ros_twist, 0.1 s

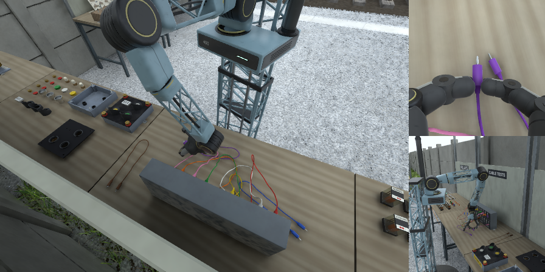R 450 56 54, -2 -67 -75, -99 -8 10, 6, tips 0 -15 158, 30 111 168, 0 15 160, -30 105 171. Camera 781 546 855, -43 -46 -78, -70 71 -3

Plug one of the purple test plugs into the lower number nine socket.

twist: {linear: {x: 0.013, y: 0.005, z: 0.040}, angular: {x: 0.00, y: 0.00, z: 0.22}}
gripper: {position: 0.000}
thumb: {thumb_x: 0.000, thumb_y: 0.014, thumb_z: -0.008}
index: {index_x: 0.000, index_y: 0.000, index_z: 0.000}
middle: {middle_x: 0.000, middle_y: -0.017, middle_z: -0.011}
ring: {ring_x: 0.000, ring_y: -0.014, ring_z: 0.006}
